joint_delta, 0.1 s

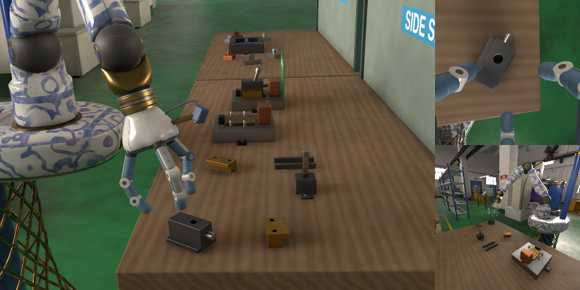R joints 48 30 1 110 15 22 59, 430 -358 87, 29 -16 -94, -48 -88 0, 76, tips 0 -46 147, 40 23 146, -40 23 146. Torso joints 535. Base. Camera 609 -1087 449, -13 93 -35, 99 12 -5

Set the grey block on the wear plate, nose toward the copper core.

R504507504502505486497499i500500500m500500500 B500500500
